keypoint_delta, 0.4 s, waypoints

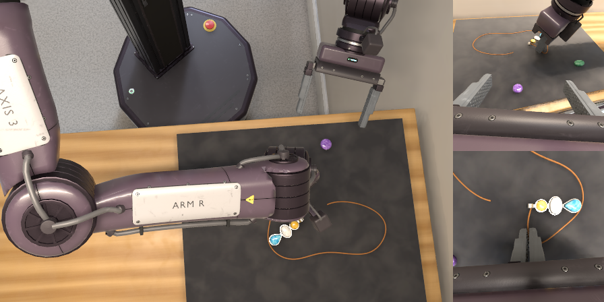R 139 808 8, 19 96 -22, -75 0 -66, 2. L 210 737 170, -19 52 -84, -98 0 22, 110. Base. Camera 840, 2 99 13, 100 -2 0

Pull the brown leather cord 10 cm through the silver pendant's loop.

R506506489503500504496500498 L500500500 B500500500
